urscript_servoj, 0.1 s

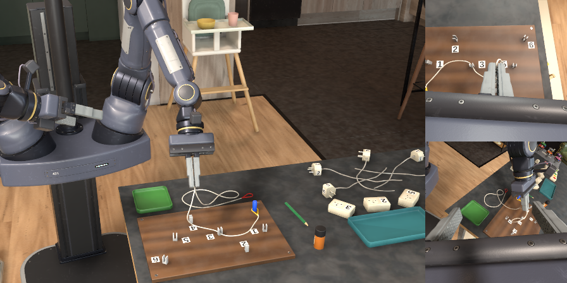R joints -11 29 -7 82 46 84 45, 465 -19 321, -22 87 -45, 81 42 41, 110. L joints -34 32 -48 108 65 19 100, 569 217 149, 62 -16 -77, -25 -97 0, 2. Torso joints 461. Camera 1646 -183 849, -82 34 -45, 38 92 1
servoj([-0.1976, 0.5080, -0.1141, 1.4393, 0.8081, 1.4632, 0.7793]) # right
rq_move(0) # right
servoj([-0.5875, 0.5520, -0.8326, 1.8831, 1.1347, 0.3317, 1.7407]) # left
rq_move(250) # left
set_torso([0.461])

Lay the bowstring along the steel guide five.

servoj([-0.5534, 0.6213, -0.7318, 1.8853, 1.3029, 0.1402, 1.7526]) # left
rq_move(241) # left
